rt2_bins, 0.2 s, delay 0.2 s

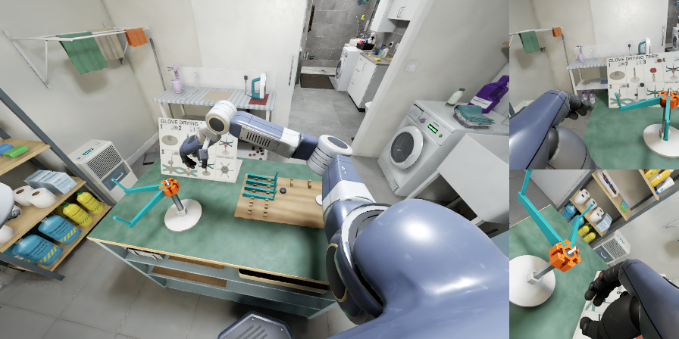R 597 -92 1126, 17 -8 -98, 62 79 4, 21, tips 15 28 124, 24 65 125, 7 64 125, -10 41 66, -21 39 60. L 515 350 1169, 15 -58 -80, -92 21 -32, 96, tips 15 12 123, 21 -106 124, 4 -106 125, -13 -107 122, -28 -104 102. Base. Camera 106 -41 1532, 63 -36 -69, -50 -87 0

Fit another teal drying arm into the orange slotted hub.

0 119 100 103 126 121 177 199 128 128 128 128 128 128 128 128 128 128 128 128 128 128 128 128 128 128 128 128 128 0 128 128 128 128 128 128 128 128 128 128 128 128 128 128 128 128 128 128
